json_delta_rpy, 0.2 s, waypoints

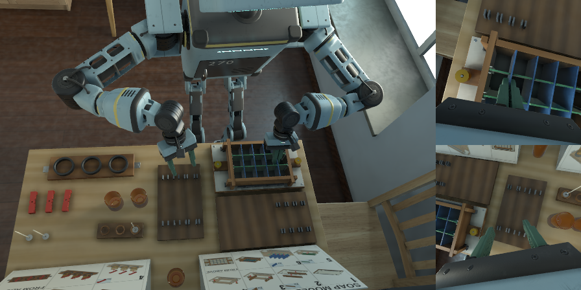R 462 -235 961, 40 15 -91, 35 -94 0, 60. L 441 123 859, 40 -3 -91, -8 -100 0, 2. Base. Camera 861 -299 1914, -43 18 -88, 18 98 11

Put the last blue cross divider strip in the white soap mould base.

{"right": {"position": {"x": 0.0, "y": 0.1, "z": 0.0}}, "left": {"position": {"x": 0.0, "y": 0.0, "z": -5.0}, "grip": 0.00}, "base": {"forward": 0.0, "left": -0.1, "turn_left": 0.0}}
